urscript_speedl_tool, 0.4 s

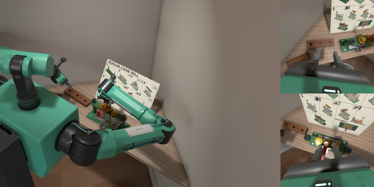R -75 1237 1167, 5 91 42, 99 0 -12, 34. L -332 1234 1290, 42 85 32, 61 -1 -79, 44. Base. Camera 1443, 6 71 71, 100 -8 0

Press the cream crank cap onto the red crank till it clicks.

speedl(in_tool([-0.066, 0.105, -0.170, 0.00, 0.00, 0.00]), a=5) # right
rq_move(176) # right
speedl(in_tool([0.000, 0.000, 0.000, 0.00, 0.00, 0.00]), a=5) # left
rq_move(154) # left
set_base([0.000, 0.000, 0.000])
